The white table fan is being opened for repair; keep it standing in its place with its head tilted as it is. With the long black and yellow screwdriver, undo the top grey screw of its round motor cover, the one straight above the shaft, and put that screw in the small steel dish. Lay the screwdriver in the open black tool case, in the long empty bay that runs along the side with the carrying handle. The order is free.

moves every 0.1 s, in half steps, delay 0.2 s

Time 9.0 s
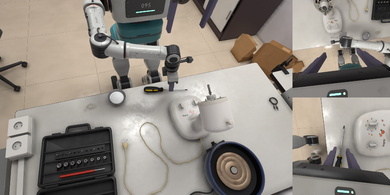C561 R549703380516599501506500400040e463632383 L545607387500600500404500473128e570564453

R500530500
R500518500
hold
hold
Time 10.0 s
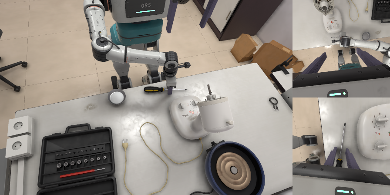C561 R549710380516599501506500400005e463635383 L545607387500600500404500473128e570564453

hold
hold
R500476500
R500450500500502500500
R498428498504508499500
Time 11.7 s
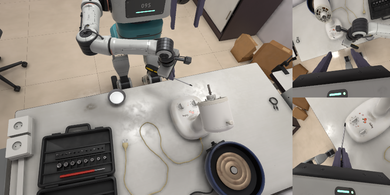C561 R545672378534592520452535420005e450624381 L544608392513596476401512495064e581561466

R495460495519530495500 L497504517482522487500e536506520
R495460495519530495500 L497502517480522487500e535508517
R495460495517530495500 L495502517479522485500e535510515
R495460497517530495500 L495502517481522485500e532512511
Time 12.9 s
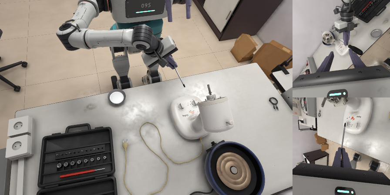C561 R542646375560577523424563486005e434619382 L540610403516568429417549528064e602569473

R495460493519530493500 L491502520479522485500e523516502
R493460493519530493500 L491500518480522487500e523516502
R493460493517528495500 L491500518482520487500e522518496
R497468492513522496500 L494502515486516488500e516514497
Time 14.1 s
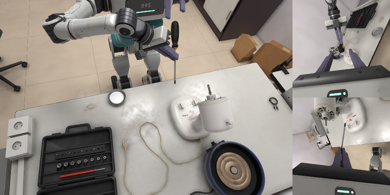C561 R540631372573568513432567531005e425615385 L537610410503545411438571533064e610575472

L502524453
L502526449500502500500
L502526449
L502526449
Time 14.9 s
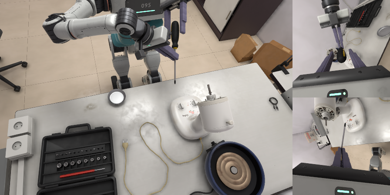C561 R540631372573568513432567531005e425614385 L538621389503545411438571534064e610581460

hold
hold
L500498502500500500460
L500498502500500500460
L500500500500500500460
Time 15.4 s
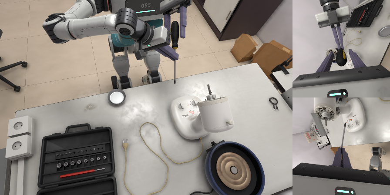C561 R540631372573568513432567531005e425614385 L538622387503545411438571534064e610582458

hold
L500500500500500500460
L500500500500500500466
R500500500500500500535
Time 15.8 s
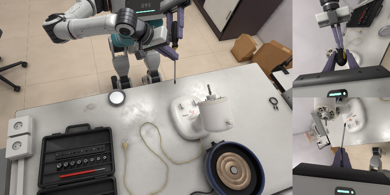C561 R540631372573567513433567531005e425614385 L538622387503545411438571534033e610582458

hold
hold
hold
hold
hold
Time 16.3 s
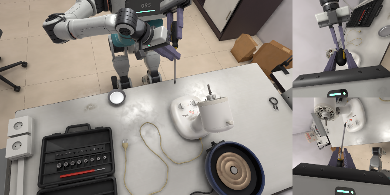C561 R540631372573567513433567531040e425614385 L538622387503545411438571534033e610582458

L502500502
L515512504
L531524503498498500500
L547512488497488507500
R500502500 L552490473496480513500
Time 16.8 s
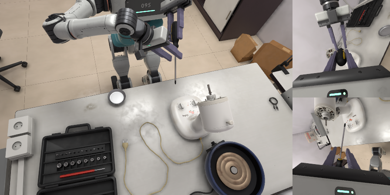C561 R540631372573567513433567531040e425614385 L542624388503545411438571533033e613584459

R502508498494498499500 L545468464494474515500
R507518495486494500500 L540456461493472517500
R511530492478490502500 L538454459493472517500
R517538493470490501500 L544460460494472515500
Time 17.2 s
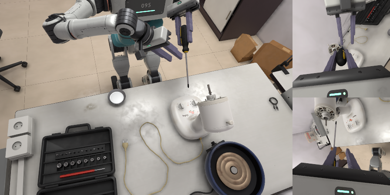C561 R540633371572568511432568526040e425615384 L552619380514542410425564518033e615586460

R517542491467490499500 L549482468496480511500
R516540489467488499500 L551504475495488507500
R518540489468488501500 L537512478
R516542489468488501460 L515510481501502494500
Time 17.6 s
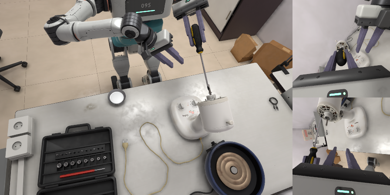C561 R544641369572569500431572503040e426617384 L563615373525541412418557503033e616588460

R516540489468490501500 L502506488512518460500e495490505
R516540489470490501500 L497502496519532430500e490480514
R517538491469488499500 L498500502514524449500
R516540489467488499500 L498500502505508483500
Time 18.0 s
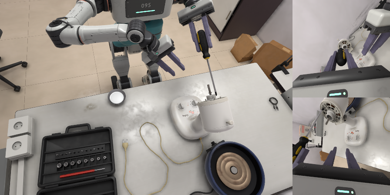C561 R548651366572569489431569480008e427620383 L565616370525540412438577518033e616587461

R516540489468490501500e502506498
R517538491468490501500e504506497 L500498500500500500500
R517538491468488501500e508514497 L500500500
R516540489470488501500e508518497
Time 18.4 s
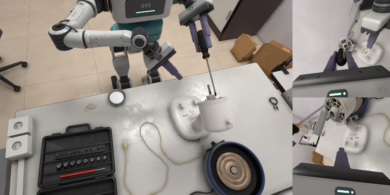C561 R552659364573565479433561457000e428622383 L564616370525541412445581522033e616586461

R518538489469488499500e508520497
R519536491467488499500e510522496
R517538491468490501500
R517536491468490501500
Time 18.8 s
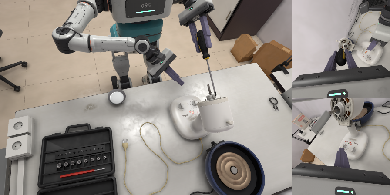C561 R556668362575559471438548437000e430626382 L564616370525541412445581522033e616586461

R517536491467490499500
R519538491467488499500
R519536491468488501500
R517536491468490501500e512542502
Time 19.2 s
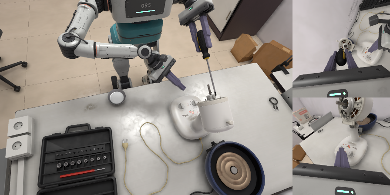C561 R560677360578551464444530422000e433635381 L564616370525541412445581522033e616586461

R517538493469490499500e513546504
R521540491469488499500e510562509
R527544490474490500500e511598520
R530550487480492499500e515638542
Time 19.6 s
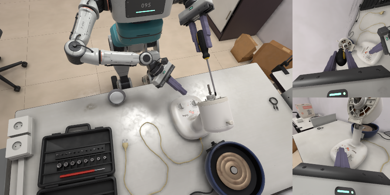C561 R564684359581543459450512414000e435646382 L564616370525541412445581522033e616586461

R524552486486496500500e517634554
R513544490e514592546
R505530495e509552531
R502520498e503530520
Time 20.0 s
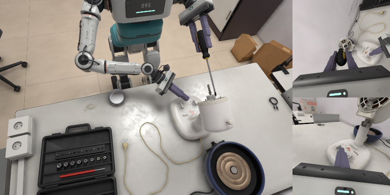C561 R570696356583538458455500411000e439671392 L564616370525541412445581522033e616586461

R500510500e502518510
hold
hold
hold
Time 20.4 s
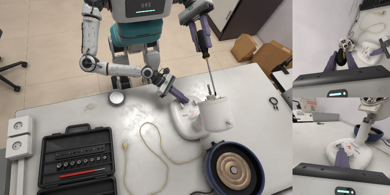C561 R570698356583536458455500411000e440676394 L564616370525541412445581522033e616586461

R498514500 L502502498
R498520500e501510508 L505504495500502498500
R498526502e502518514 L507508493501502496500
R498534502e503522518 L507510491501502496500
R494538501e503520516 L507508491
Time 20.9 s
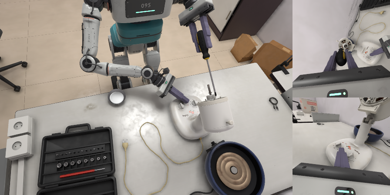C561 R570698356584535458455500411000e440678396 L565617370525540412447582522033e616587461

R492542501e500516512 L507508493
Re501510506
L503502495502500500500
hold
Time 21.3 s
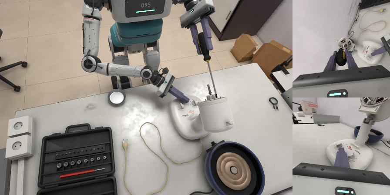C561 R570698356585533458455499410000e440681399 L566618369525540412447582523033e617588461

hold
hold
hold
hold
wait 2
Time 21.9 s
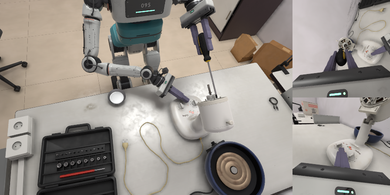C561 R570698356585533458455499411000e440682399 L566618369525541412448582523033e617588461

hold
hold
L503504493
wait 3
L504502497
hold
L505504493
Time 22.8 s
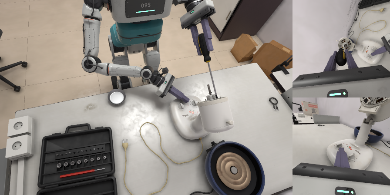C561 R570698356585533458455499411000e440682399 L566618368525541412448582523033e617588461

hold
L503504491500500500500
L503504491
L505504491
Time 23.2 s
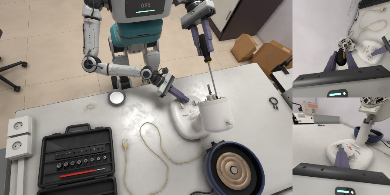C561 R570698356585533458455499411000e440682399 L567619368525541412448582523033e617588461

L505506491
hold
hold
hold
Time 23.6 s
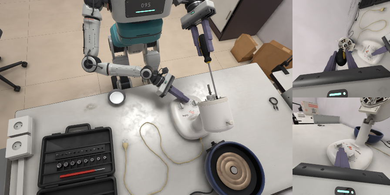C561 R570698357584533458455499411000e440682399 L567619368525541412448582523033e617589461

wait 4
L504506489
L506506487499496506500
L504508487488482540500
L504508487478464577500
L504508487475456593500
L504508487473456598500
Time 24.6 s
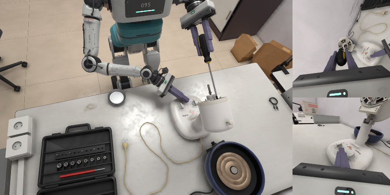C561 R570698357584533458455499411000e440682399 L566619368525540412424564508033e618591459

L504508487473456598500e505524483
L504506487473456598500
L504506487473456598500
L504506489473456598500
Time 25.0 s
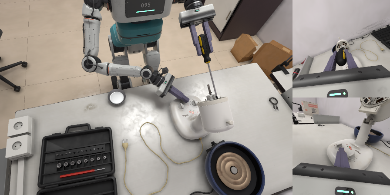C561 R570698357584533458455499411000e440681399 L566619367525540412403506475033e619596455

L504504489473456598500
L504504489473456596500
L505504491473456596500e501526484
L505504491473456598500e502526486
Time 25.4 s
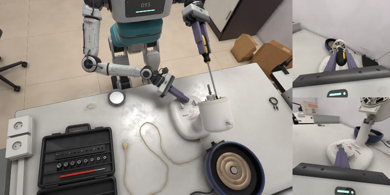C561 R570698357584533458455499411000e440682399 L566618367525540412446430453033e620602451

L505504491473456598500
L505504491473454596500
L505506493473454596500
L505506493473456596500
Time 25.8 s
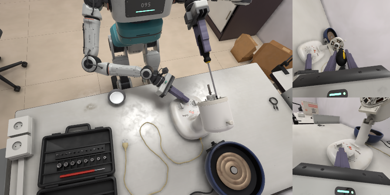C561 R570698356584533458455499411000e440681399 L566618367525540412514409462033e620608447

L505506493473456596500
L505506491475456597500e495534483
L503506491475456597500e497514492
L503506491473456596500e499508496
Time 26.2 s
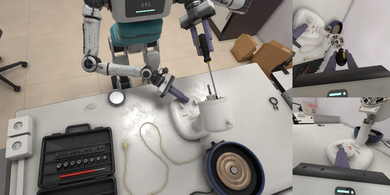C561 R570698356584533458455499411000e440682399 L566618367525540412580440495033e619616443

L503506491473456596500e499508496
L503506491473456598500e500498502
L503506491473456598500e502506500
L503506491473456596500e502508498
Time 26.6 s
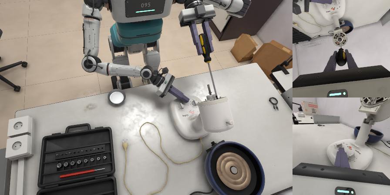C561 R570698356584533458455499411000e440682399 L566618367525540412594510532033e618616442

L503506491473456596500e502500502
L503504491473456598500e499510496
L503504491473456598500e496528487
L503506491474460589500e491534483
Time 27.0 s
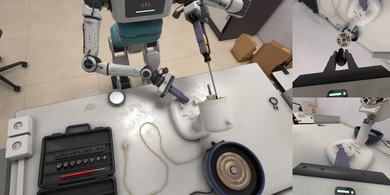C561 R570698357584533458455499411000e440682399 L566618368525541412548574548033e618617442

L503506491485476555500e494526489
L503504491495492519500
L503504491499498504500
hold
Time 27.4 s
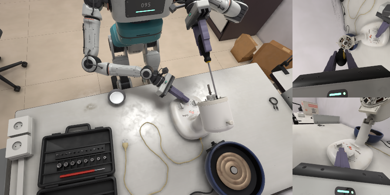C561 R570698357584533458455499411000e440682399 L566618368525541412494591541033e617622439

hold
L502502498
L498500502501504496500
L498500502510518462500
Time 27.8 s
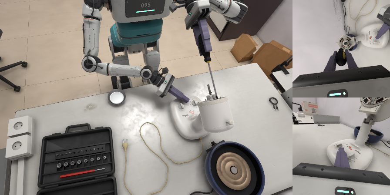C561 R570698356585533458455499411000e440682399 L566618368525541412493591540033e617622439

L500500500522534423500
L502500498526542409500
L502502498528544408500
L502502498527544406500e508464523
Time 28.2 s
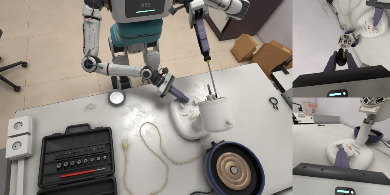C561 R570698356585533458455499411000e440682399 L566618368525540412545576548033e618616442

L501502496527544406500
L502502498527544406500
L502502498527544406500e504464524
L502502498527544406500
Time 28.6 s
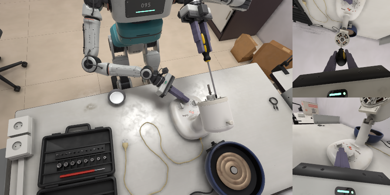C561 R570698356585533458455499411000e440682399 L566618368525541412593514533033e619609447

L502502498527544406500
L501502496528544408500
L501502496528544408500
L504502497527544406500e499472520
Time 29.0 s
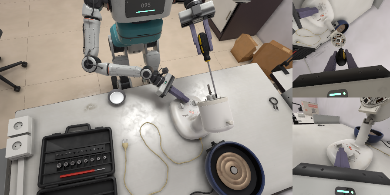C561 R570698356585533458455499411000e440682399 L566618368525541412582443497033e620602451

L502502498525544407500
L502502498525544407500
L502502498527544406500e495474517
L502502498527544406500
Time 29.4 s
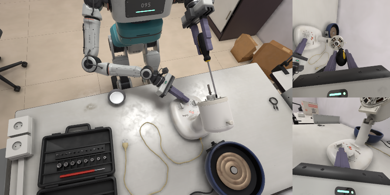C561 R570698356585533458455499411000e440682399 L566618368525540412508409460033e619597455

L501502496527544406500
L501504496527542406500e490474516
L502502498527542406500
L502500498527544404500
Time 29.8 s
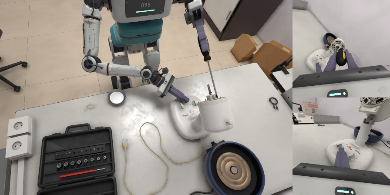C561 R571698356585533458455499410000e440682399 L566618368525541412442433453033e618591458

L501502496527544406500
L501504496527544406500e490476516
L502502498527544406500
L502502498525544407500
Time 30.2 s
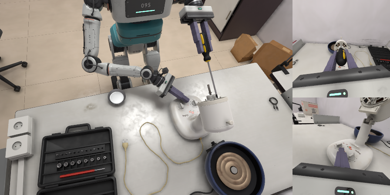C561 R570698356585533458455499411000e440682399 L566618368525541412404501473033e616586462

L502502498525542407500e486476516
L502502498527542404500
L502502498526540411500
L503502495516526447500
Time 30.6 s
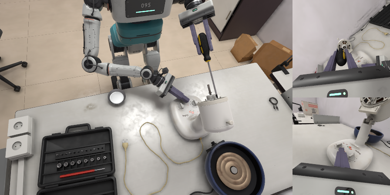C561 R570698356585533458455499411000e440682399 L566618369525540412434574515033e613581465

hold
hold
L502502498500500500500
hold
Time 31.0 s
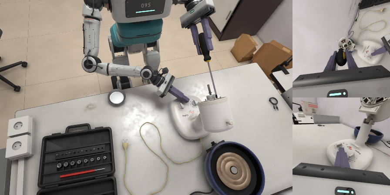C561 R570698356585533458455499411000e440682399 L566618369525540412448582523033e613580466

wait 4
L503504495
L503506495
L505508491
L504508487499496506500
L502506489490482540500
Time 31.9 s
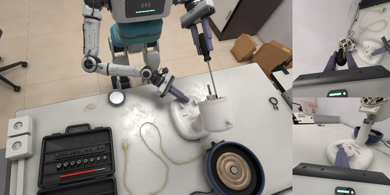C561 R570698356585533458455499411000e440682399 L566619368525540412448582523033e613581466

L503506491480466576500e510516488
L503506491475458593500e510518486
L503506491473456596500
L503504491473456598500
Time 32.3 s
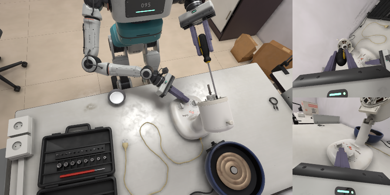C561 R570698356584533458455499411000e440682399 L566619368525540412413550498033e614583463

L505504491473456598500
L505504491473456598500e510524484
L505504491473456596500e508522487
L505504491475456595500e508524485
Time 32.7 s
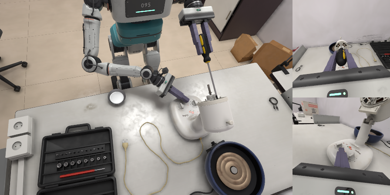C561 R570698356584533458455499411000e440682399 L566619368525540412414468461033e617589460

L505504491473456598500e509526482
L505506493473456598500e510526484
L505506493473456596500
L505506491475456595500
